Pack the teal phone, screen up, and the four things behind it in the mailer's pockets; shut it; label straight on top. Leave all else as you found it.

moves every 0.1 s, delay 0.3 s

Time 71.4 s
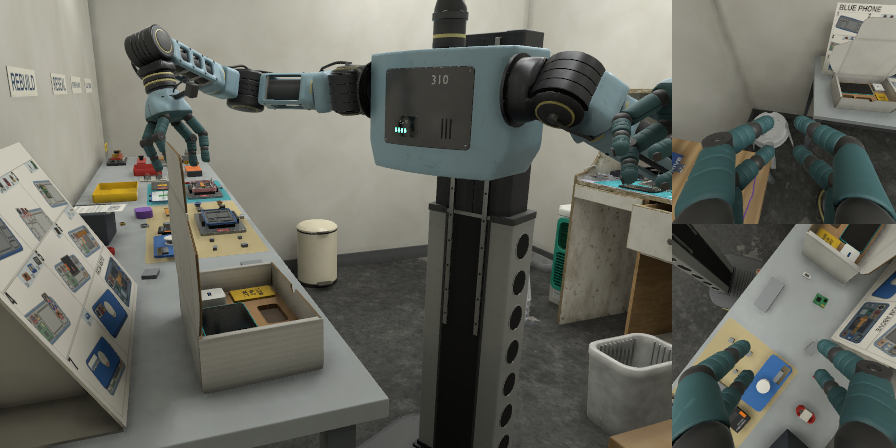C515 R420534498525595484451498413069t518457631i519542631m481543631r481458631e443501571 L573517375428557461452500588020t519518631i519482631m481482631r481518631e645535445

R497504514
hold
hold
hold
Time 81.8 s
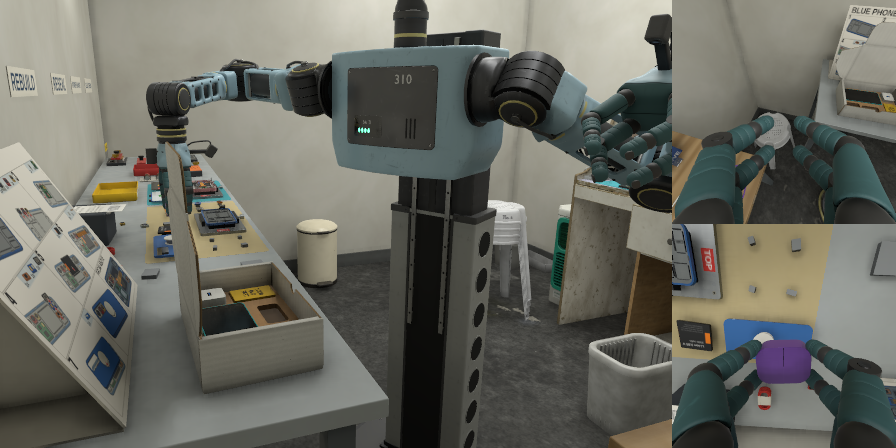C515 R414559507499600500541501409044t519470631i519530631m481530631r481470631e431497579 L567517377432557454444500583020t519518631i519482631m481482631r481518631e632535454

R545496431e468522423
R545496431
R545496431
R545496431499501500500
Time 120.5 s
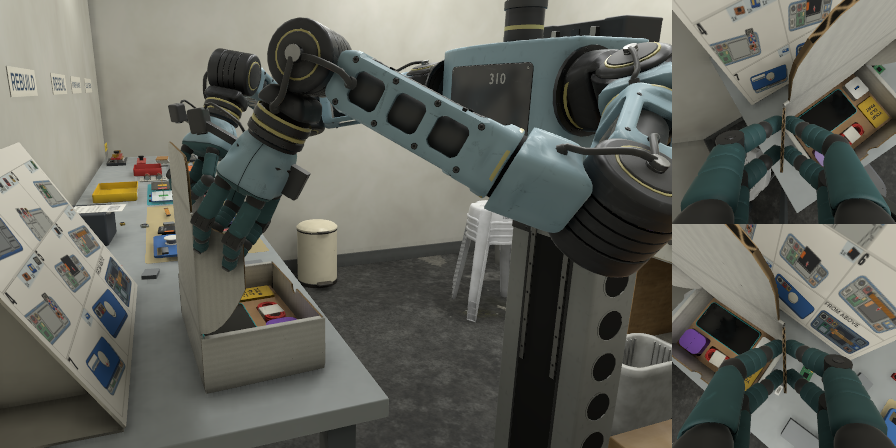C515 R442541436469587463422498562000t519493631i519507631m481507631r481493630e478512529 L465541380452587504512502599000t519507631i519493631m481492631r481506630e557524354

R522509499489533515500 L514509517498468519500
R525514502485525521500e506523499 L520514517496475525500e520521500
R528520506483517527500e513540507 L524520516493484531500e534525496
R529525509483509531500i500489494e521555514 L526525515490491534500e547534500
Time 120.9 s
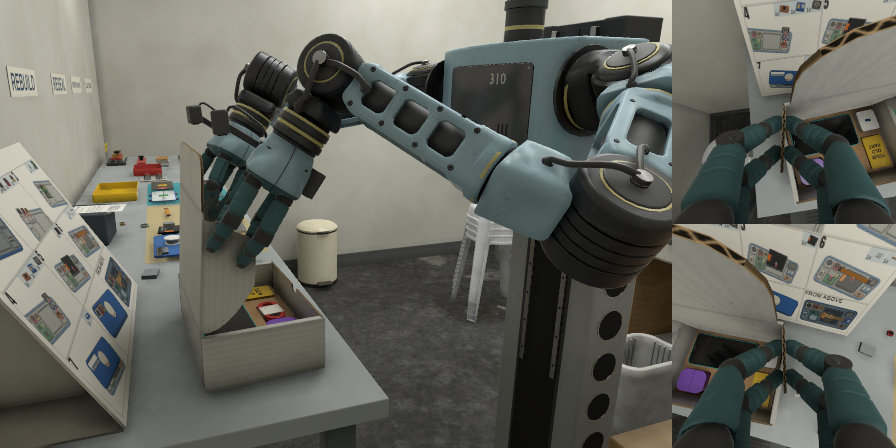C515 R447543435448581473451498587000t519493631i519507631m481507631r481493630e478514525 L467542385444581482472502596000t519507631i519493631m481492631r481506630e557529357

R527529510483504534500e530563519 L526529513488497535500e556543507
R524531510484501535500e541569522 L524532511487499535500e562546514
R521530509486500532500e547566522 L521531509487501532500e559540517
R517526508490499527500e548557519 L517527507488502526500e550532518
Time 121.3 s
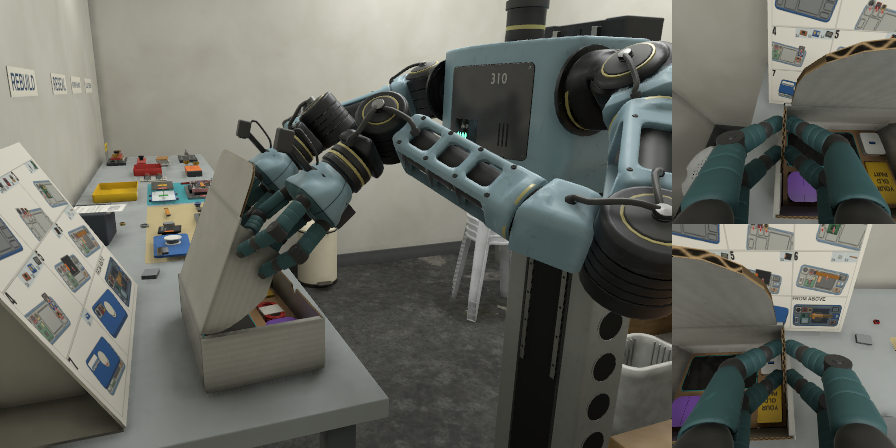C515 R455548437423556470464501593000t519493632i519507631m481507631r481493630e483528528 L474548389424555466459499591000t519507631i519493631m481492631r481506630e569538356

R512519506494499520500e540541515 L512520505490502518500e536521515
R508511504 L507513503
L504507502
Li500513494m500513494r500491496
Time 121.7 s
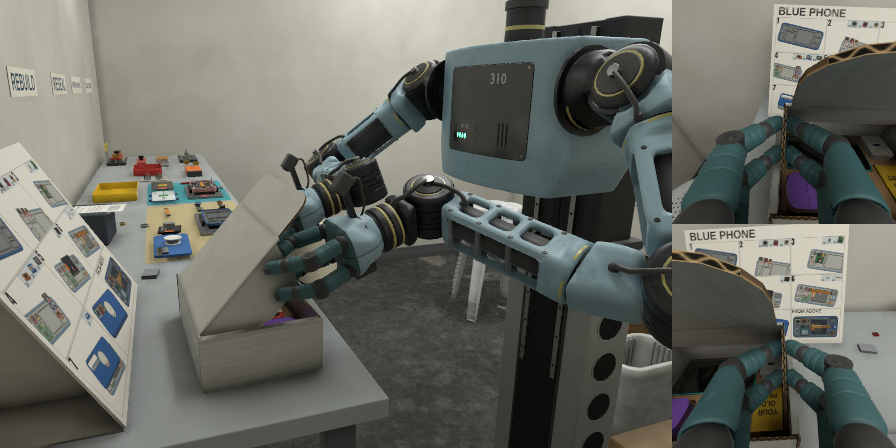C515 R460556439410526464463502593000t519493631i519507631m481507631r481493630e496546534 L479555391411526462460498592000t519507631i519493631m481492631r481506630e585549361

hold
R501500501
L501502501500500500500
hold
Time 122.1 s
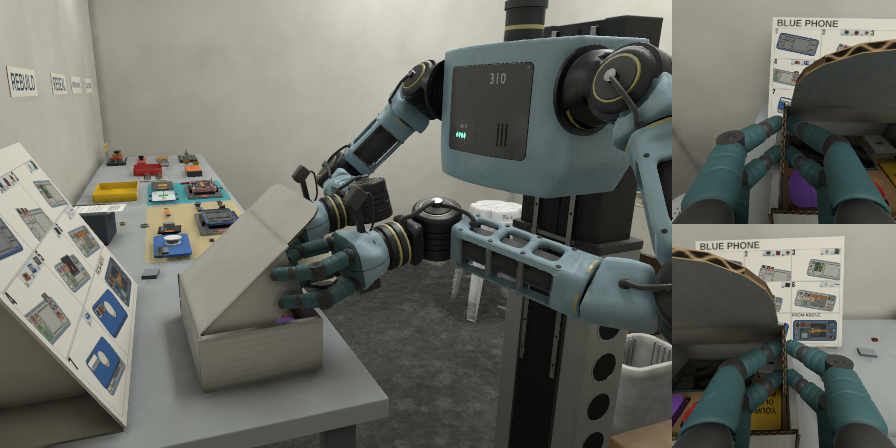C515 R460557439409521464463501593000t519494631i519508631m481507631r481493630e499549535 L480557391410521462461499592000t519507631i519493631m481492631r481506630e587550363

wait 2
Lt500495498i500507497m500507497r500495498
Lt500501500i500501500m500499500r500499500
Lt500502500i500498500m500498500r500502500
Lt500504500i500496500m500496500r500504500
Lt500509500i500492499m500493500r500509500
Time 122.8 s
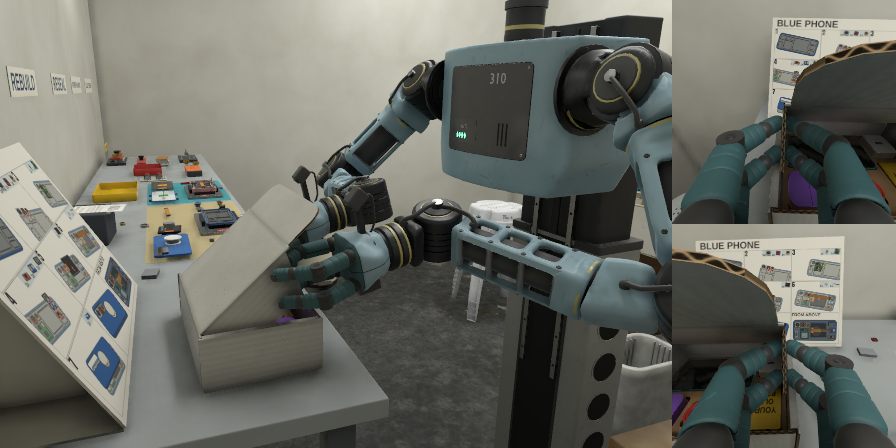C515 R460557440409521464463501593000t519494631i519508631m481507631r481493630e499549535 L480557392410521462461498592000t519507631i519492632m481491631r481507631e587550363

Li500492499m500492499
Lt500505500i500495500m500496500
L501499500i500498500m500499500
hold
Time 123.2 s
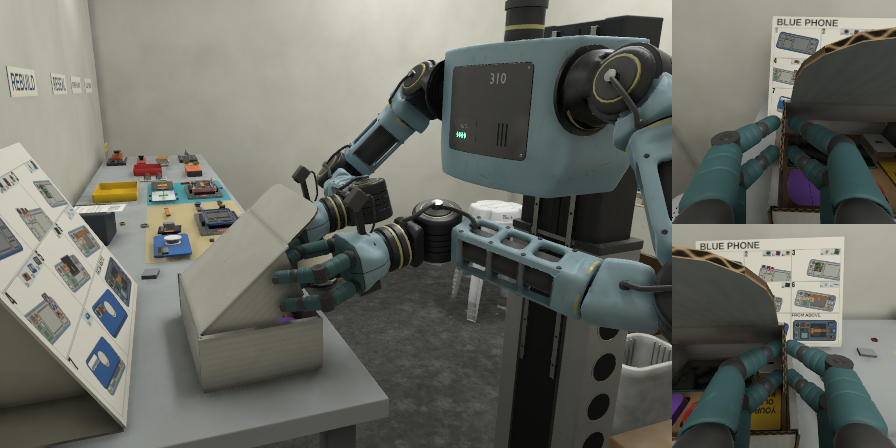C515 R460557440409521464463501593000t519494631i519508631m481507631r481493630e499549535 L480557392410521462461499592013t519515632i519486631m481485631r481513631e587550363

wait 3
L506498503
L514496506e512506506
L524494511e522510511
L532492514e531513516
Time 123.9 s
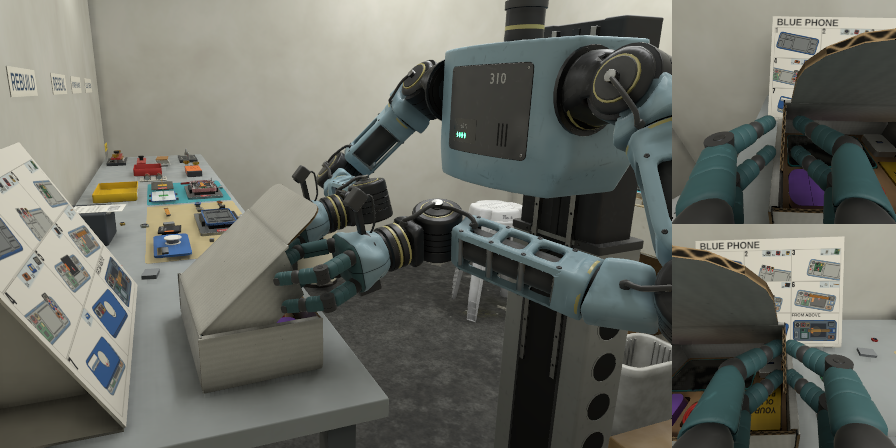C515 R460557440409521464463501593000t519494631i519508631m481507631r481493630e499549535 L480557391410521462461499592017t519517631i519484631m481483631r481516631e588550363

L533493510499499501500t500511499i500488500m500489500r500512500e535512518
Ri500488495m500486493 L528495501498498503500t500523499i500476500m500477500r500524500e534509516
L521499487497495506500t500527500i500472500m500472500r500528500e534505514
L515503470496492509500m500479500r500521500e535501512
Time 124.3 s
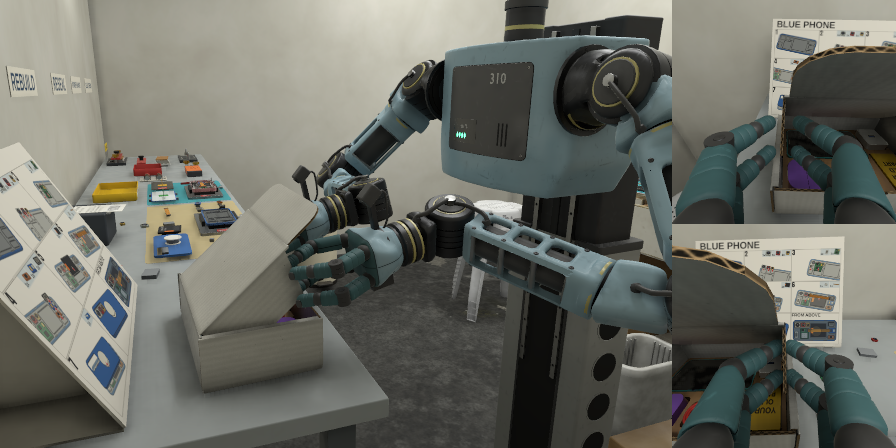C515 R460557440409521464463501593000t519494631i519508631m481507631r481493630e499549535 L487555395410521462461499592017t519517631i519484631m481483631r481516631e596553367

L510505459496492510500e535499512
L506506455497494509500e532497510
L498504458500500505500e524494503
L489500463504508500500e514487491
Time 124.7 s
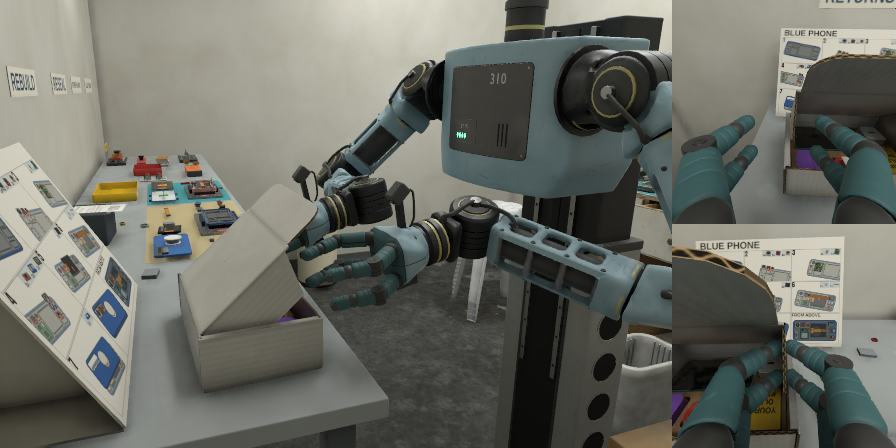C515 R460557440409521464463501593000t519494631i519508631m481507631r481493630e499549535 L494555388411513456456498590072t519544631i519456631m481456631r481544631e606554370

L478496467509517494500e504478475
L468492470514525489500e492464458
L462488473517530487500e481450446
L460485475518532487500e472436440
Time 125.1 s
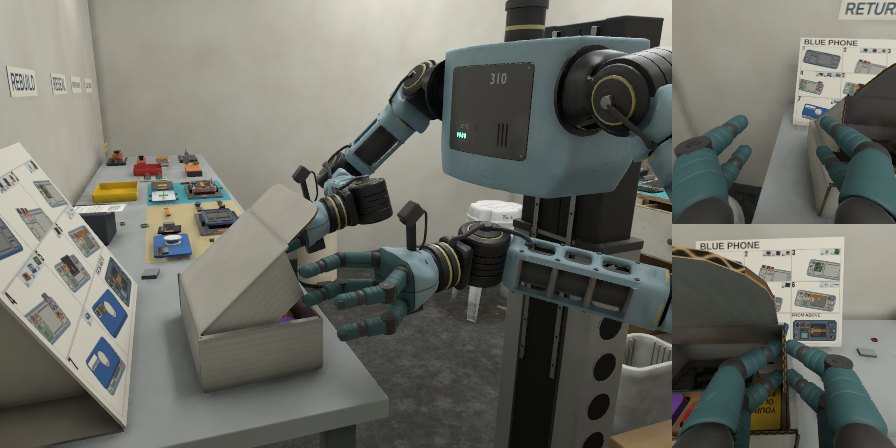C515 R460557440409521464463501593000t519494631i519508631m481507631r481493630e499549535 L492556377410511459458496591075t519545631i519454631m481455631r481545631e613551369

L462484477517531487500e466427443
L469484478515526489500e466429454
R501500501499500500500 L475486479513520491500
L480488478510515492500
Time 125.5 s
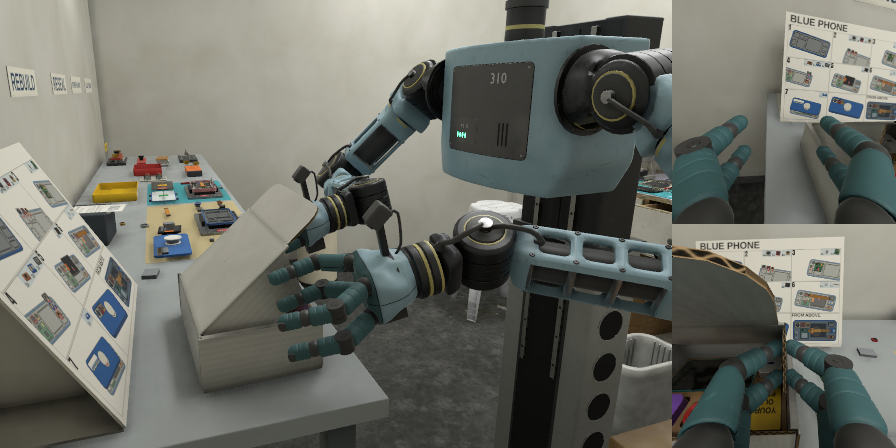C515 R460557439409521464463501593000t519494631i519508631m481507631r481493630e499549535 L480555370405529492487484598075t519545631i519454631m481455631r481545631e605535352

L481490480509513493500
L478491488509515491500
L474492500510518489500
L470494519511522486500
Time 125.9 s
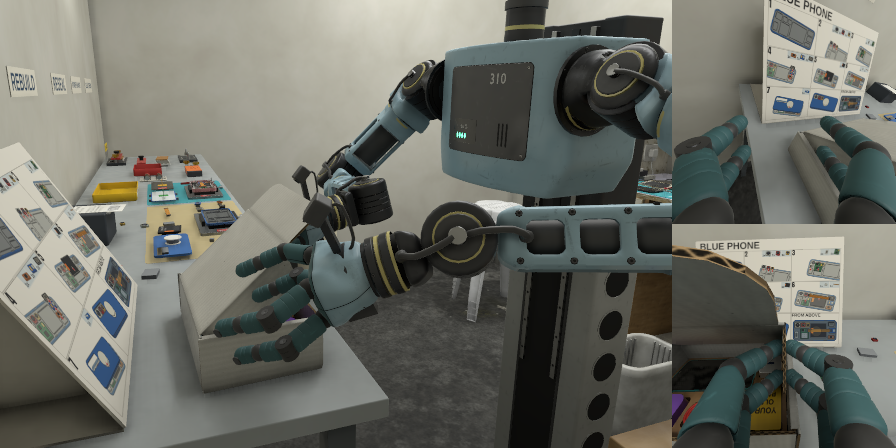C515 R460557439409521464463501593000t519494631i519508631m481507631r481493630e499549535 L472553365409538518507471595075t519545631i519454631m481455631r481545631e596519344

L468497536510523483500
L466500550510524480500
L464502559508524477500
L463503563508524476500e411495536
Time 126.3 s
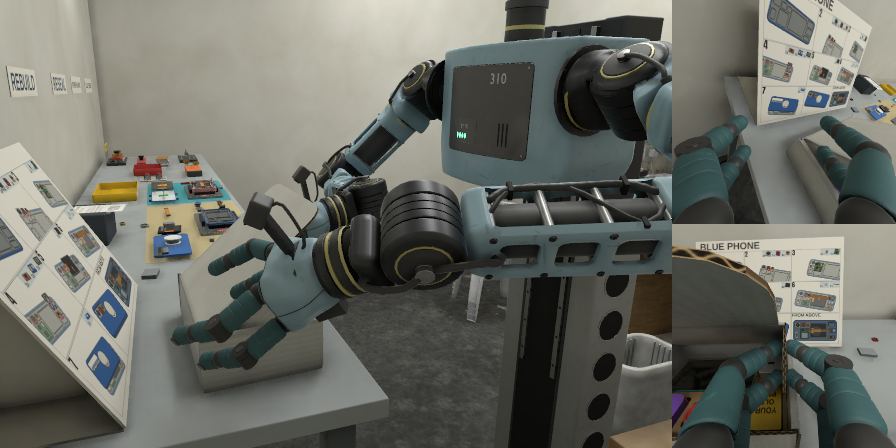C515 R460557439409521464463501593000t519494631i519508631m481507631r481493630e499549535 L464551364420546538519460590075t519545631i519454631m481455631r481545631e582522345

L464504565507524476500
L469506562505520479500
Rt500508496i500491496m500489495r500508496 L476508558504516484500
Rt500503499i500497499m500496499r500503499 L485511551502509490500
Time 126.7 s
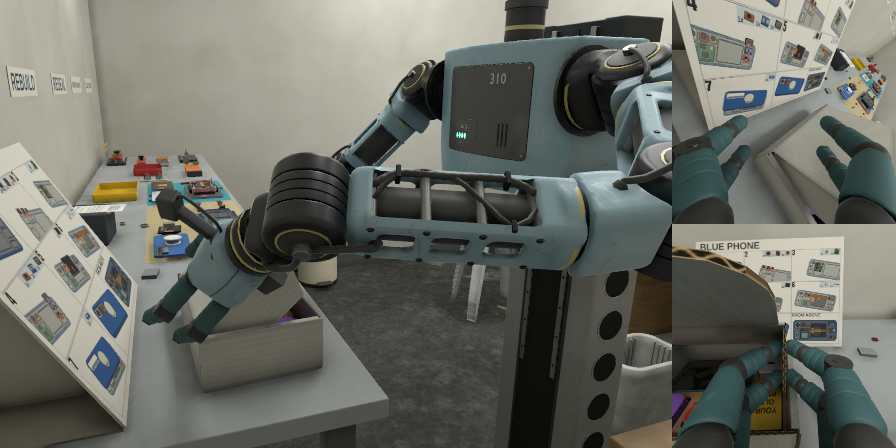C515 R460557439409521464463501593000t519494631i519508631m481507631r481493630e499549535 L453553382445557561530445578075t519545631i519454631m481455631r481545631e556522354

Rt500499500i500501500m500501500r500499500 L492514544
Rt500497500i500504500m500503500r500497500 L499515532
Rt500495500i500505500m500505500r500495500 L503515522
Rt500491499i500509500m500508499r500491500 L505511512500500500500
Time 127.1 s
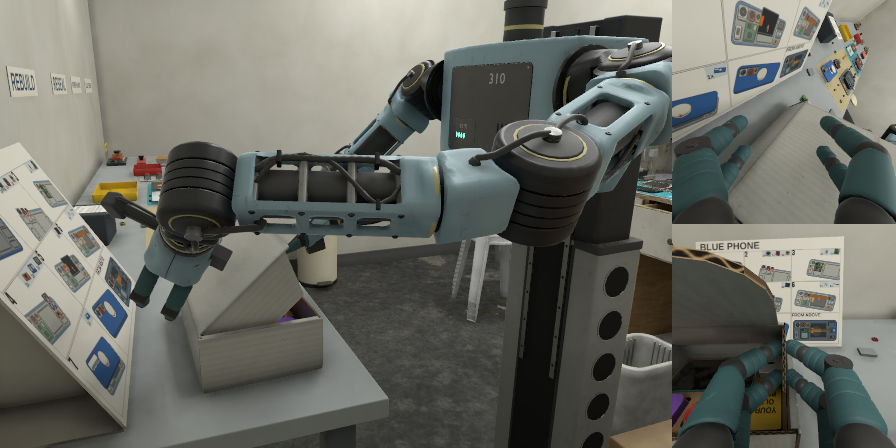C515 R460557440409521463463501593000t519493632i519508631m481508632r481493631e499549535 L445556400466561571532436570075t519545631i519454631m481455631r481545631e540520367

Ri500506500m500508499r500494501 L504506506
Rt500496499m500504499r500496500
Rt500499500m500501500
Ri500499500m500499500r500499500
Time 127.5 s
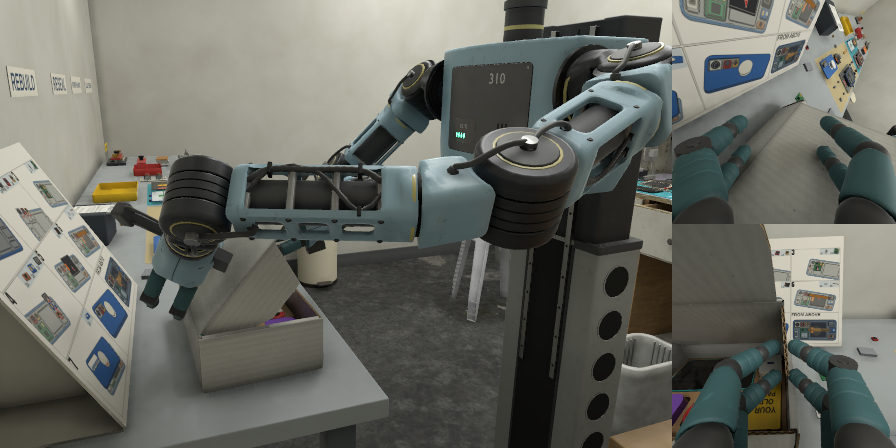C515 R460557439409521463463501593015t519485631i519516631m481516631r481486631e499549535 L445560406467561572532436570075t519545631i519454631m481455631r481546631e540523368

hold
Ri500499500m500499500
hold
hold
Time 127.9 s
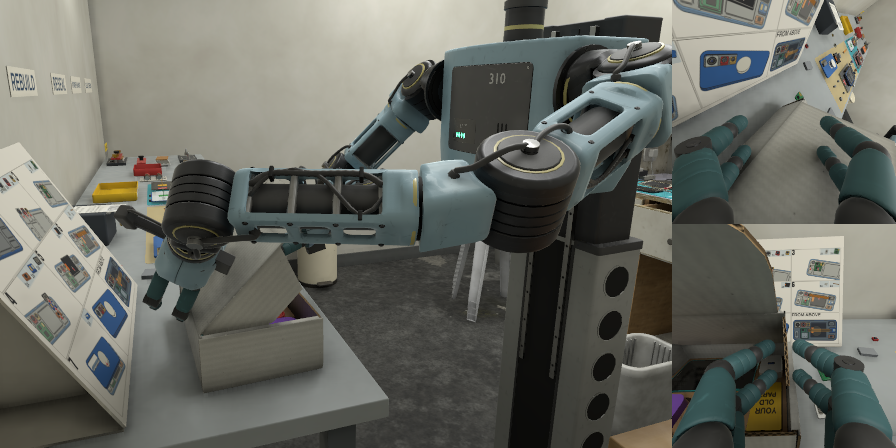C515 R460557439409521463463502593016t519483631i519516631m481516631r481484631e499549535 L446560407467561572532436569075t519545631i519454631m481455631r481546631e540523368

R507498503e505504502
R516496507e512509504
R526493511e521515507
R533492514t500501500i500498500m500499500r500501500e529519509
R528492516500498500500t500505500i500494500m500495500r500505500e528515515
R516493517501495499500e520505523 Lr500499501
